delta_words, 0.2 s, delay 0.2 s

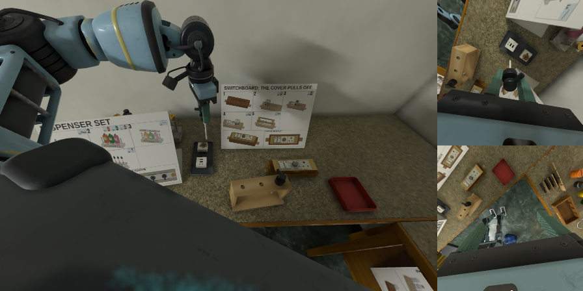R 480 87 104, 0 100 0, 91 0 -42, 110. L -47 305 382, 0 100 -1, -37 1 93, 31. Base. Head 25 50. Camera 585, 0 77 64, 100 0 0

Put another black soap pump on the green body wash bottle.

R right 0 L left 103 up 2 away 66 ccw 36 tipleft 1 close 30 B500500500
